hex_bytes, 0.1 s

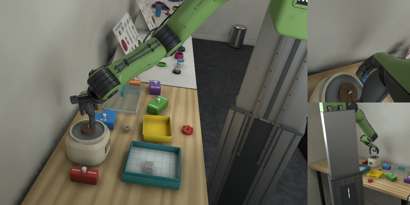R -171 526 688, -2 100 4, -49 -5 87, 63, tips 15 8 124, 24 86 125, 6 86 125, -10 40 66. Base. Camera 683, 5 54 84, 100 -10 0

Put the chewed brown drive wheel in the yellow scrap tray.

80080080081381180757F800800800800800800800800800800800800800800800
